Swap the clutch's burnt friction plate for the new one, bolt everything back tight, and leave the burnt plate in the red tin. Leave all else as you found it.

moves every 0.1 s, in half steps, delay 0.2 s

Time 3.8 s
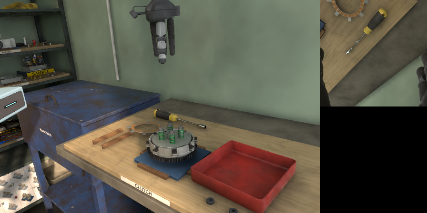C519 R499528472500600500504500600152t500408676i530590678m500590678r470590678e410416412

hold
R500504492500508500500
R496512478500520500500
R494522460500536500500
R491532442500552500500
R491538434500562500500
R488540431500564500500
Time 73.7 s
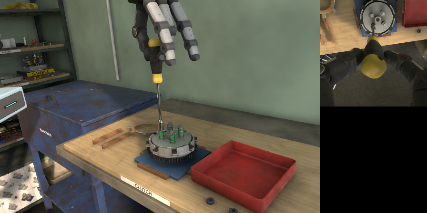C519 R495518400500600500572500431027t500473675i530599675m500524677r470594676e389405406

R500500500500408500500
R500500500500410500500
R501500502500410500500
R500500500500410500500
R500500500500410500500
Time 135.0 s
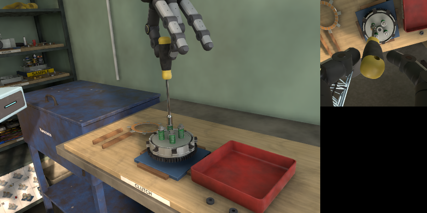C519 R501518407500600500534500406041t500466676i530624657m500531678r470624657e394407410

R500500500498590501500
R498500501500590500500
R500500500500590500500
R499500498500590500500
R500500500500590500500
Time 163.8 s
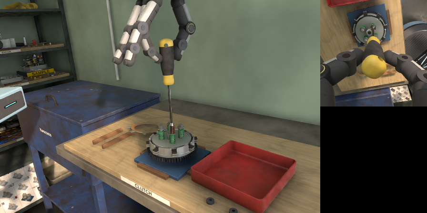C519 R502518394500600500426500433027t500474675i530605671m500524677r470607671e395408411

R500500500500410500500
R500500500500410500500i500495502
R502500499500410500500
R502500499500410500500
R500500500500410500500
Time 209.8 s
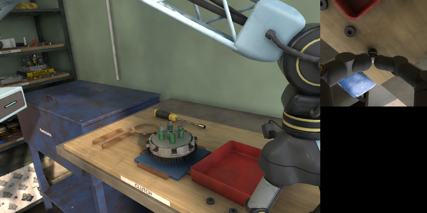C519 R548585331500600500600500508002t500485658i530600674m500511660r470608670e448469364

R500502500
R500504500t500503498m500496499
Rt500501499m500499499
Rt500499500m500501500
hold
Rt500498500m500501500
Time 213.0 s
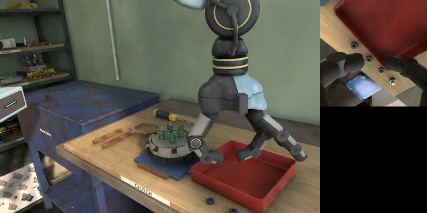C519 R527568366501600499600499508026t500474658i530624657m500524660r470624657e430436383

R444470594
R442474594
R442478594
R443486596
R445492591502500501500
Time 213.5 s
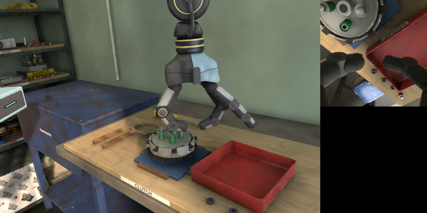C519 R512561390501600499600499508026t500474658i530624657m500524660r470624657e419423395

R455498574
R468500553
R484500530
hold
hold
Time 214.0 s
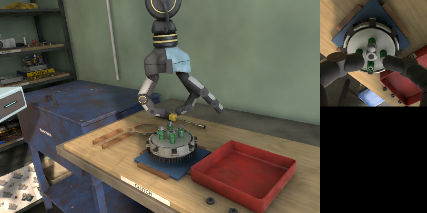C519 R501560407501600500600499508026t500474658i530624657m500524660r470624657e412417403

hold
hold
R498518501
R498534501
R500544500
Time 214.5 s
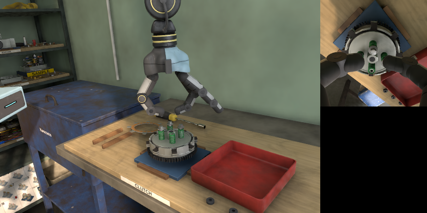C519 R501561407500600500600500508026t500474658i530624657m500524660r470624657e413418402

R500540500
R498534501
R500528500
R500520500
R499514498
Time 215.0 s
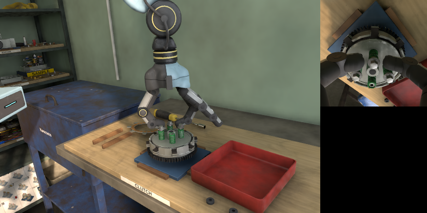C519 R501571408500600500600500508026t500474658i530624657m500524660r470624657e418422402

R500508500
hold
R500500500
Rt500503500m500498500
Rt500506500m500495500
Rm500495500
Rm500495500
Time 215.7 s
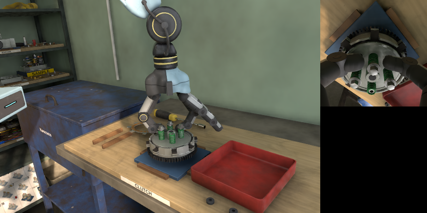C519 R501573407500600500600500508024t500475658i530624657m500523660r470624657e419422402

Rt500503500m500495500
Rt500503500m500495500
Rt500499499m500499499
Rt500500499i500497503m500497498r500497503
Ri500494505r500494505
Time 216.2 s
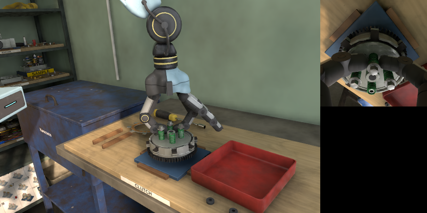C519 R501573407500600500600500508013t500480659i530624657m500517661r470624657e419422402

Rt500502499i500493506m500496499r500493506
Ri500492506m500497499r500492506
Ri500493505r500492506
Ri500494505
Ri500496503r500496503
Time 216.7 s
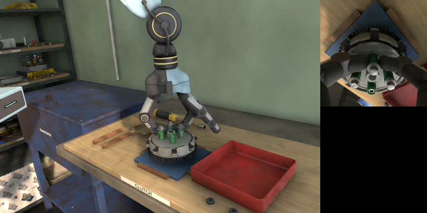C519 R501573407500600500600500508013t500480658i530616664m500516660r470616664e419422402

R500494500
R500486500
R500476500
R500470500
R500460500
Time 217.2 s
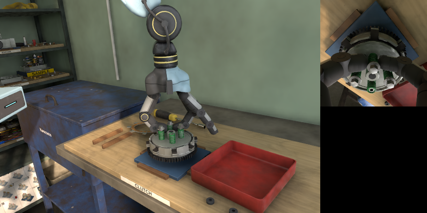C519 R501571407500600500600500508013t500480658i530611668m500516660r470611667e418421402

R501456502498502501500
R511462517500510500500
R521478537500520500500
R533512555499528498500
R538544564499534498500
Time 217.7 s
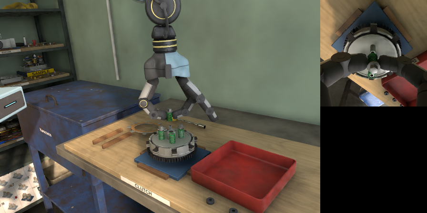C519 R503562410501600500600499503013t500480658i530611667m500516660r470611668e414419405

R538564566499534498500e552542541
R537568562499532496500
R533570557499528496500
R529570550499526496500
R520562532501518498500
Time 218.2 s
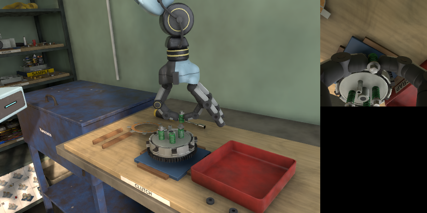C519 R512574426502600499597498474013t500480658i530611667m500516660r470611668e427429416

R509546516501508498500
R503528503
R501518502499500498500
R500510500
R498506499
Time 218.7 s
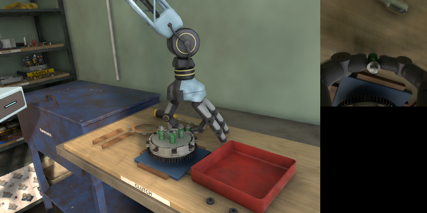C519 R516587432503600499593497464013t500480658i530611667m500516660r470611668e433436421

hold
R500500500
hold
R500500500
Ri500499500m500498499
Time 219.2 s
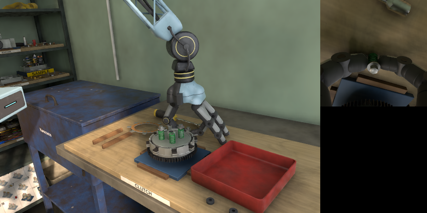C519 R516588432503600498593497464012t500480658i530611667m500516660r470611668e433437421

Rt500501500i500499500m500499500
Rt500499500i500501500m500501500
Ri500501500
Rt500498500m500501500
Rm500501500
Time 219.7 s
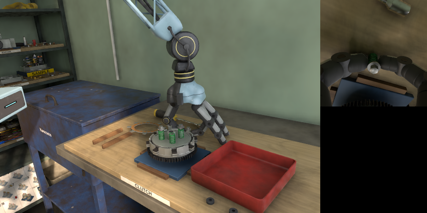C519 R516588432503600499593497464014t500480658i530612667m500517660r470611668e433436421

Rt500496500m500503500
Rt500495500i500504497m500506500r500504497
Rt500496500i500509493r500509494
Rt500498500i500510492r500511492
Ri500509493r500509493
Ri500506495r500505496
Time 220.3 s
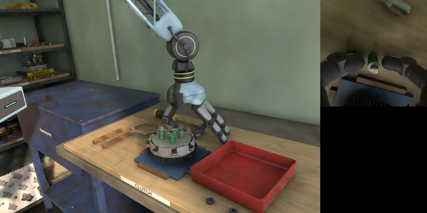C519 R516588432503600498593497464025t500474658i530618662m500523661r470619662e433436421

hold
hold
R500492500i500501499r500502498
R500482500
R500472500
R500464500
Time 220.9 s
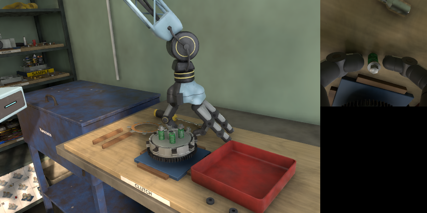C519 R516587432503600498593497464026t500474658i530624657m500523661r470623659e433436421

R500454500r500503497
R499446496500504500500
R495442483500518500500
R492440465501536502500
R486444446501556502500
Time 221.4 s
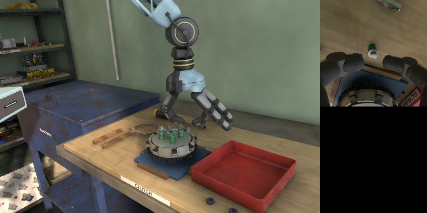C519 R515576431503600498592496462026t500474658i530624657m500523661r470623659e427429420

R484452432502570501500
R482460426502578501500
R480464427503578503500
R481474428501576502500
R482484432501572502500
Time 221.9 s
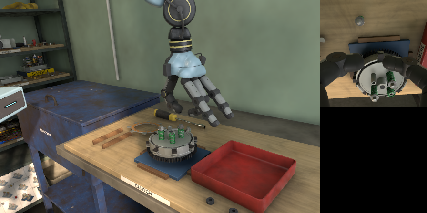C519 R512563415501600499557498418026t500474658i530624657m500523661r470622659e419423419

R486494444501558502500
R489496457500542500500
R496498478500522500500
hold
hold
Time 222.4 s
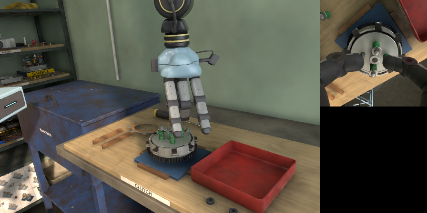C519 R508560401500600500508500400026t500474658i530624657m500523661r470622659e417421418

hold
R498500501
hold
hold
hold
R502516499
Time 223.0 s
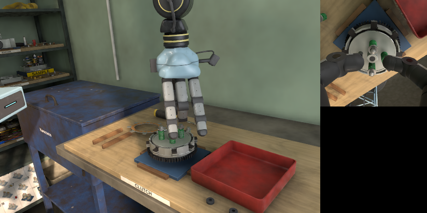C519 R508560401500600500507500400026t500474658i530624657m500523661r470622659e417421418

R502534501
R502546501
R500542500
R499532498
R498526499
R500520500
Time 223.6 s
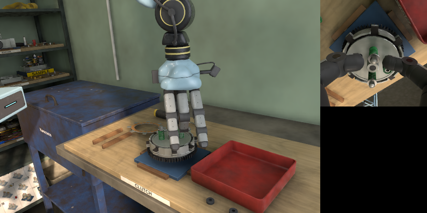C519 R508569401500600500508500400026t500474658i530624657m500523661r470622659e422425418

R500514500
R500508500
hold
hold
Rt500502500m500498499r500502498
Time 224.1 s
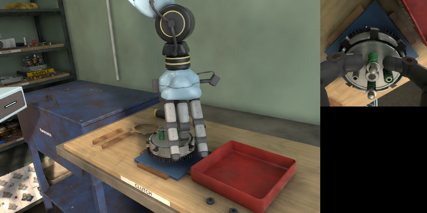C519 R508573401500600500507500400026t500474658i530624657m500523661r470622659e424427418

Rt500505500m500494499
hold
Rt500504500m500495500
R500500500t500503500m500495500
Rt500503500m500496500
Rt500504500m500500501
